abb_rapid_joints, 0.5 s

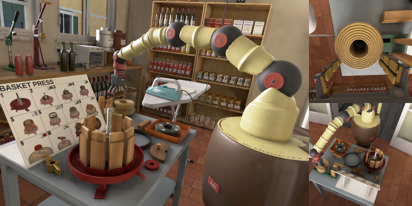R joints 62 62 15 40 0 63 -16, 411 -725 77, 0 0 -100, 73 69 0, 121. Torso joints 255. Base. Camera 644 467 460, -36 -89 -29, -93 34 11
MoveAbsJ [62.2,61.5,14.8,40.0,-0.3,63.4,-15.6], vmax, fine, tool0;
g_MoveTo 121.5;
Set_torso [255.0];
Set_base [0.0,0.0,0.0];

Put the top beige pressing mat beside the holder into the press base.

MoveAbsJ [61.5,54.5,15.8,44.7,-0.3,64.8,-11.9], vmax, fine, tool0;
g_MoveTo 112.2;
Set_base [0.0,-0.1,0.0];
